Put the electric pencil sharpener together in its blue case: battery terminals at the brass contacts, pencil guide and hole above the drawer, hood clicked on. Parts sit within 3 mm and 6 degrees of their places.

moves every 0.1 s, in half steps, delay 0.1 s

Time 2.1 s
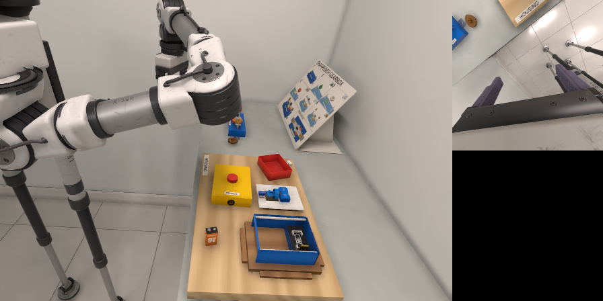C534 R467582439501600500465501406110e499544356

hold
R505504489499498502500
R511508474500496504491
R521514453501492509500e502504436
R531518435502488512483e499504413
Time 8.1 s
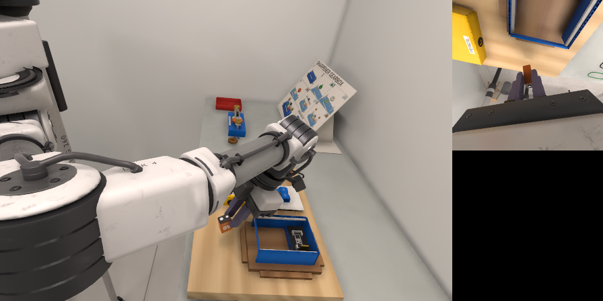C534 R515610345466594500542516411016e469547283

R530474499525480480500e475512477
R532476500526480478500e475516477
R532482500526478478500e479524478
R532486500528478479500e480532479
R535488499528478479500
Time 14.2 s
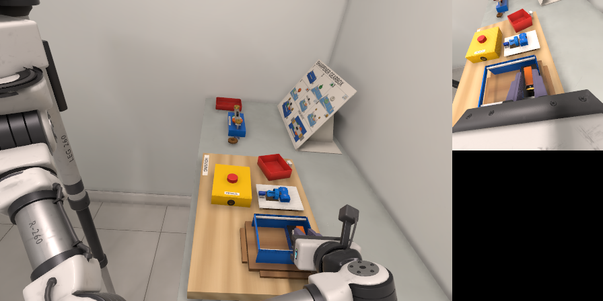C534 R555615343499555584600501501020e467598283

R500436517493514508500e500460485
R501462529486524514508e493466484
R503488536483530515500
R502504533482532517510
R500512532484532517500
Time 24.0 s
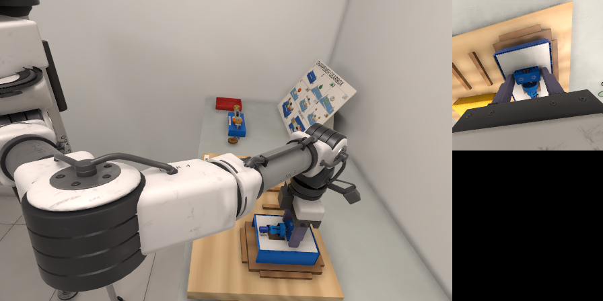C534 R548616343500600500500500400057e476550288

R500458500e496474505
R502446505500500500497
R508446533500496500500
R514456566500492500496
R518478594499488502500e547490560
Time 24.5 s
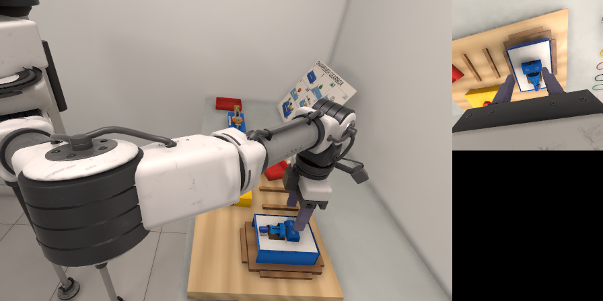C534 R549605348500600501502501400053e476545291

R524496607500488500500e553498571
R524510611500486500500e553508576
R522518610500486500496e552512579
R522522610500486500500
R522524610501486498500
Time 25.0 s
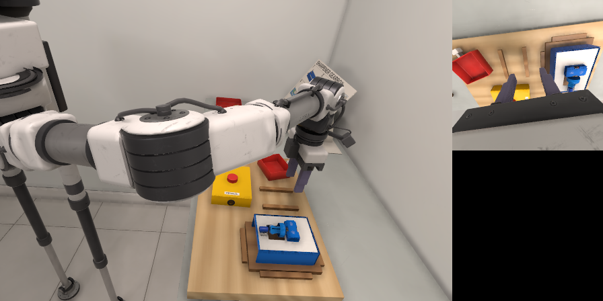C534 R554605376499600500514500401049e489545309

R523526609501486498500
R521526608501488498496e535520594
R521526608499488497500e530520601
R522524606499486497500e523522602
R520522594501488498500e516522593
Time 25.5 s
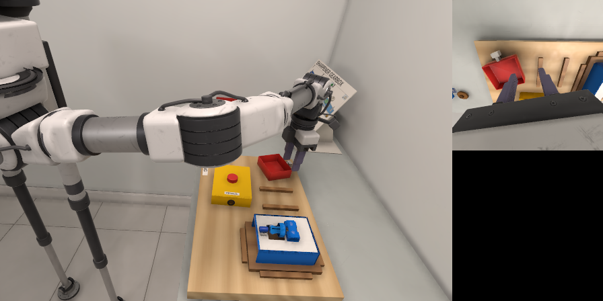C534 R560612404500600500525500403045e499551333

R516518578501490498500e509518579
R512512555501494498500
R507510535500496500497
R504504517
hold
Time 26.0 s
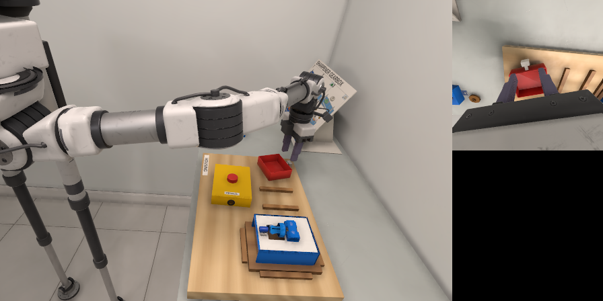C534 R563616420500600500532500405045e502556353

R503500499501500498500
hold
R500500500
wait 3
R506508502
R511516505
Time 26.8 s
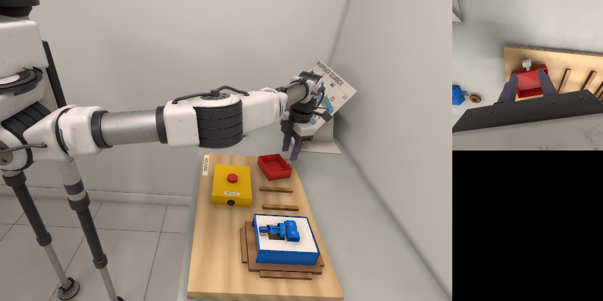C534 R563616421500600500532500405042e502556353

R515530506500502500500
R517538507500504500500
R513542505
R506538502
R502528501
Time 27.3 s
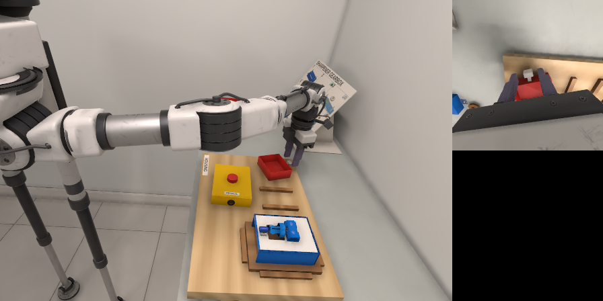C534 R566624422500600500530500405042e502562358

R500520500
R500510500
hold
hold
R500500500500500500460
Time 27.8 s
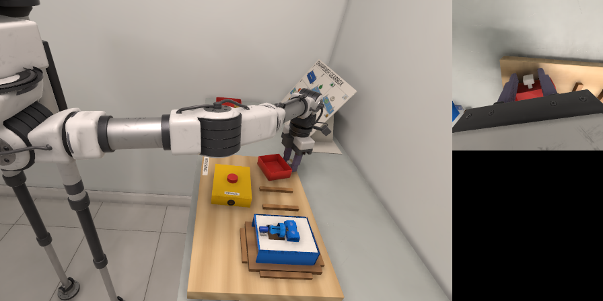C534 R566628422500600500530500405042e502564358

hold
hold
hold
hold
hold
hold
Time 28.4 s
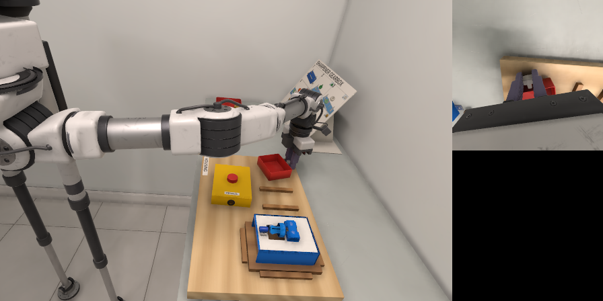C534 R566628422500600500530500405019e502564358

hold
R500482500e498484499
R500466500e498478499
R500458500e496476498
R500464500500492500500
R500476500500458500500
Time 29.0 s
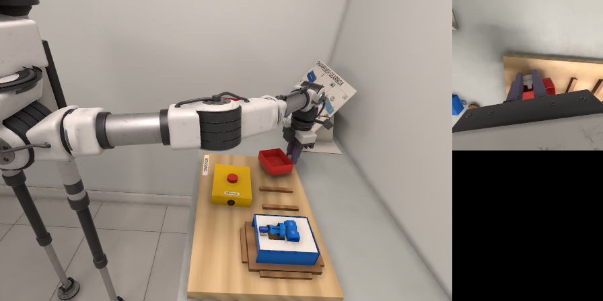C534 R566622422501600501531500405019e502561358

R500490500500420500500
R500500500500400500500e500502500
R500500500500396500500
R500500500500394500500
R500500500500394500500e500504500
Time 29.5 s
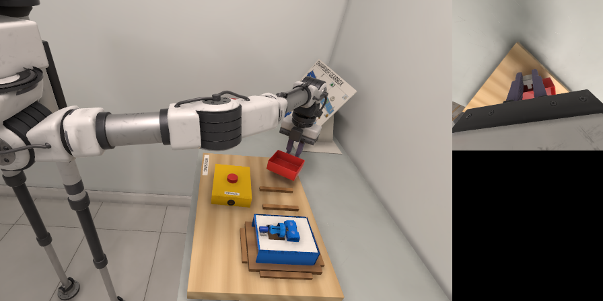C534 R566619422500600501588500452019e502560358

R500500500498396499500
R498498499499402497500
R487498488500432500500e500494474
R476494475500464500500
R454488453500476500500
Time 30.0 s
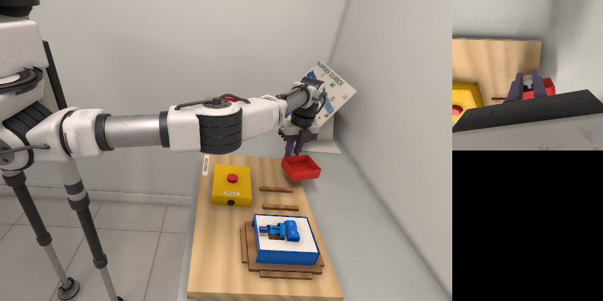C534 R565619420501600500596499528019e502561356

R435484437502474501500
R425482424501470503500e485478384
R422480421499466502500e476476389
R420478420499464502500e468476392
R418480419499464502500e462482396
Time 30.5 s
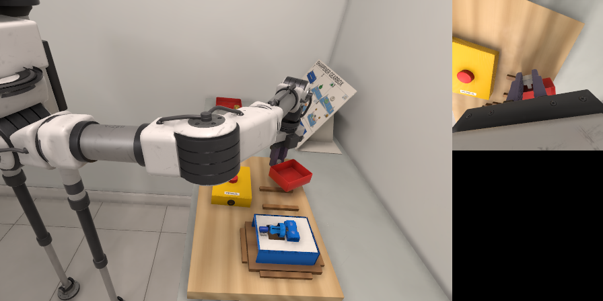C534 R548615403502600501585498553019e499555329

R418480419499466502500e457486403
R418480419499466502500e451486407
R420478420499464502500e446490409
R420478420499464502500e440490413
R420480420499464502500e433490415
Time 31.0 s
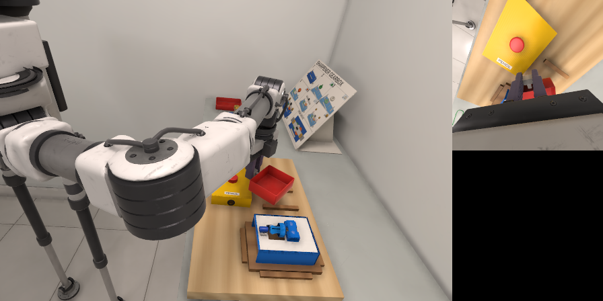C534 R527610382501600501564499577019e487551302

R418480419499464502500e429496419
R418478419499464502500e422498421
R420480420499464502500e418504426
R423486419499464502500e414512430
R428496421501462503500e409520433
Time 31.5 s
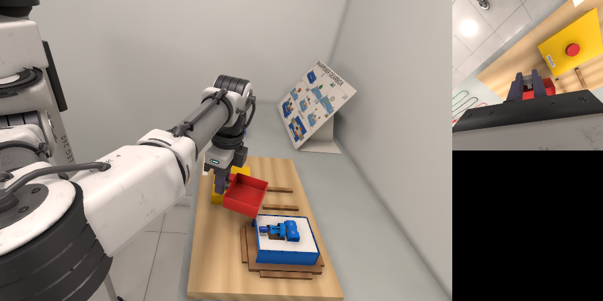C534 R506605361501600500536499593019e468550281

R443518427501460503500e417530445
R463542437500460500500
R488568454500464500500
R510582470500468500500
R516572483498476499500
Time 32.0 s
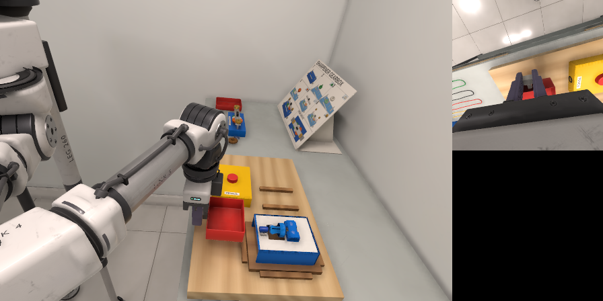C534 R496615345500600501502499600019e449560268

R512548487498484499500e497520497
R507522494
hold
hold
R500500500
R501500498500498500500
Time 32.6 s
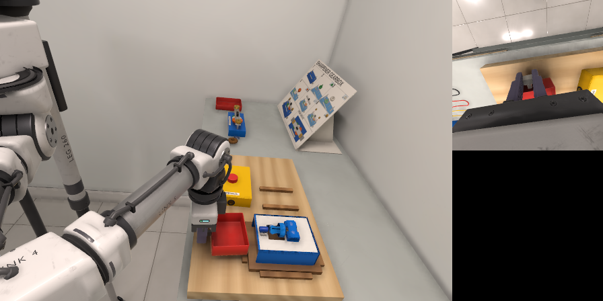C534 R499624342500600500492500600019e448566267

R506502491500496500500
R512506486499494502500
R513510488499494502500
R513510494
R516506498500498500500
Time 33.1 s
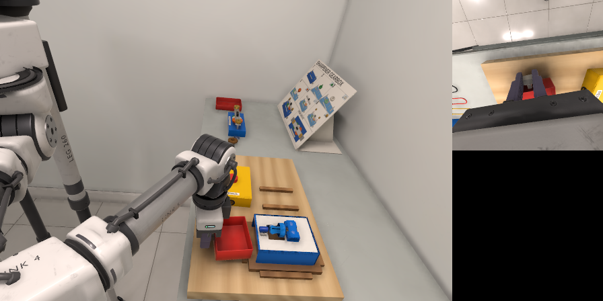C534 R501625340499600500488500599019e448567267

R515504500
R512502496
R508502490
R506502490
R507502492
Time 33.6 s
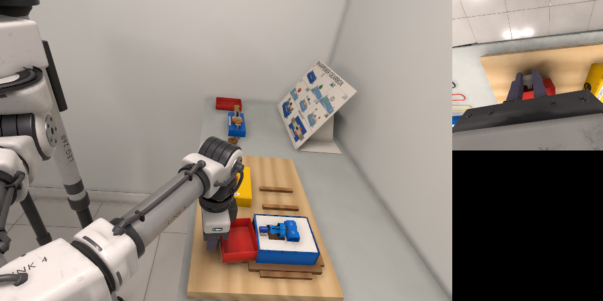C534 R504625339500600500487500599019e449567267

R513500501501506503500
R520500508501514503500
R532500513500518500500
R539500516500520500500
R549500513500516500500e537492520
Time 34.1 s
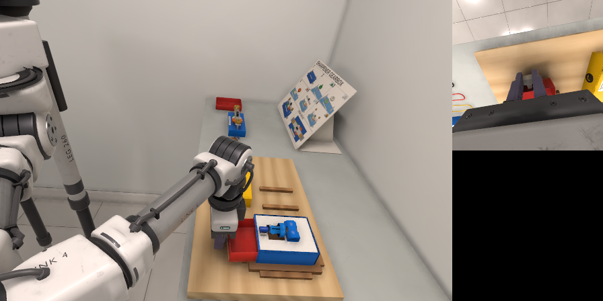C534 R509625341500600500495500600019e453567269

R553500508500510500500
R552502504
R549502502
R539502501
R526502500
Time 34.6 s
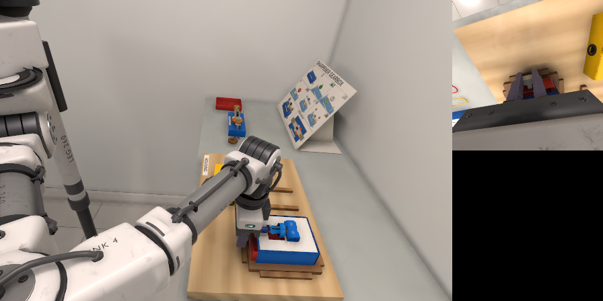C534 R522625343500600500501500600019e462567274

R513502501
hold
hold
R500502500500500500515
hold
hold
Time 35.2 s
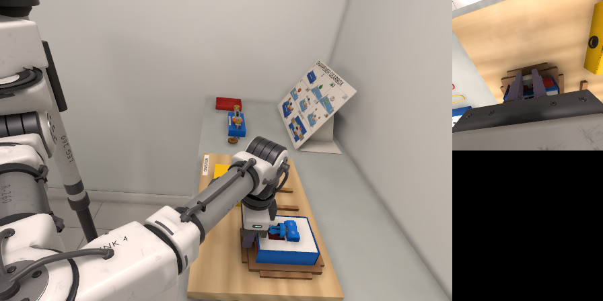C534 R524625343500600500501500600019e464567275

hold
R500500500
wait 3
R500490500
R500476500
R500458500e498476499
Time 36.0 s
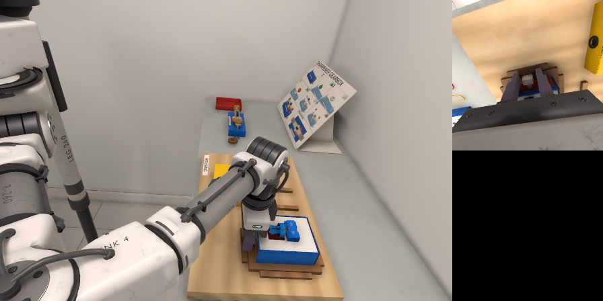C534 R525625343500600500501500600034e464567276

R501444503500500500503e501468503
R498432516e509460510
R495430539500500500506e520462519
R490450572e538470533
R485478600500502500505e556482549
